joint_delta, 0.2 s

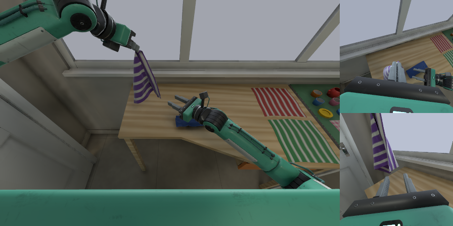R joints 22 34 -44 120 28 -26 12, 563 -19 931, 65 75 -14, 76 -65 2, 40. L joints 96 48 -75 116 74 -69 39, 617 125 1155, 59 -38 -71, -54 -84 1, 2. Torso joints 610. Base. Head 0 52. Camera 130 0 1394, 61 0 -79, 0 -100 0

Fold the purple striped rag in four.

R464471529511455487511500 L506491496504477480546498 B500500500
